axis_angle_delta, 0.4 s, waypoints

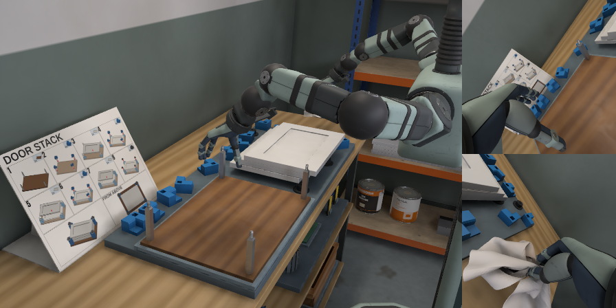R 515 -487 132, 0 0 -100, 98 18 0, 0, tips 13 29 105, 18 42 106, 4 42 106, -11 38 102. L 512 379 219, 0 0 -100, -99 12 0, 81, tips 13 10 103, 18 -89 104, 3 -89 105, -11 -90 102. Base. Camera 15 1345 716, 40 -82 -41, -89 -45 3

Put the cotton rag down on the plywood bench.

right position: 0.7 -5.9 -3.2; rotation: -0.62 -0.26 -0.74 0.6; gripper: 0.0; thumb: 0.4 3.3 -1.7; index: -0.3 -2.0 -1.0; middle: 0.1 -1.1 -0.6; ring: 0.0 0.0 0.1
left position: 0.0 0.0 0.0
base: 0.0 -0.1 0.0
